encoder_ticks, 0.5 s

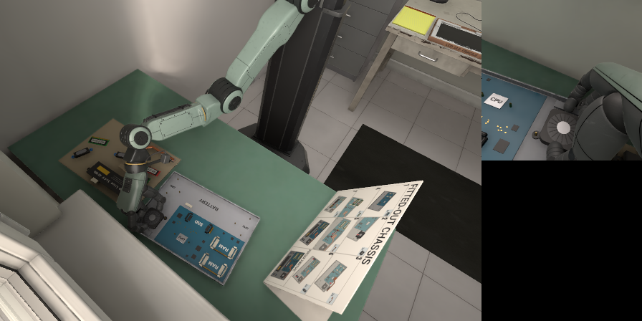R joints 17 43 60 33 -73 -12, 817 -65 13, -1 42 -91, 100 4 1, 33, tips 20 21 135, 21 92 136, 8 53 77, -14 51 68. Torso joints 514. Base. Camera 991 291 836, -52 -24 -82, -51 86 7
2236,2533,2730,2418,1220,1911,33,20,21,135,21,92,136,8,53,77,-14,51,68,514,0,0,2048

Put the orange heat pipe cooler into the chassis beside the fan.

2247,2524,2790,2416,1172,1930,34,20,20,135,21,92,136,8,53,88,-13,49,79,514,0,0,2048
